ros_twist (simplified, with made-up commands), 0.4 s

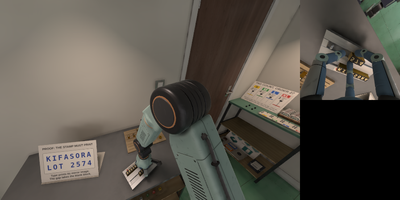R 353 98 37, -1 0 -100, -35 94 0, 28, tips 0 -21 146, 19 11 146, -20 11 146. Base. Camera 54 178 726, 80 -31 -52, -36 -93 0

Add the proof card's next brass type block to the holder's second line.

twist: {linear: {x: 0.044, y: -0.014, z: 0.064}, angular: {x: 0.00, y: 0.00, z: 0.09}}
gripper: {position: 0.029}
thumb: {thumb_x: 0.000, thumb_y: 0.000, thumb_z: 0.000}
index: {index_x: 0.000, index_y: 0.000, index_z: 0.000}
middle: {middle_x: 0.000, middle_y: 0.000, middle_z: 0.000}
cmd_vel: {linear: {x: 0.000, y: 0.000}, angular: {z: 0.000}}
